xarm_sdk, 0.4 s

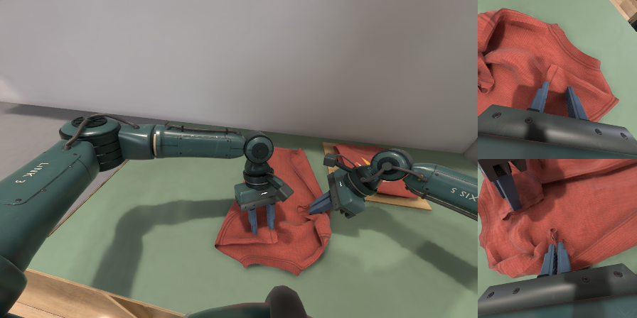R 469 -119 24, 1 52 -85, 100 -1 1, 4. L 391 13 20, -30 -17 -94, -50 87 0, 33. Base. Head 11 39. Camera 113 17 457, 76 15 -63, 20 -98 0
right.set_servo_cartesian([468.8, -119.4, 23.5, 179.5, -31.3, 89.6])
right.set_gripper_position(32)
left.set_servo_cartesian([390.8, 12.6, 20.5, 179.7, -19.9, -150.0])
left.set_gripper_position(257)
base.move(0.0, 0.0, 0.0)
head.move(11.4, 39.1)

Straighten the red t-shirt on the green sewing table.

right.set_servo_cartesian([468.8, -119.5, 20.7, 179.5, -31.3, 89.6])
right.set_gripper_position(40)
left.set_servo_cartesian([391.4, 12.6, 18.0, 179.7, -19.9, -150.0])
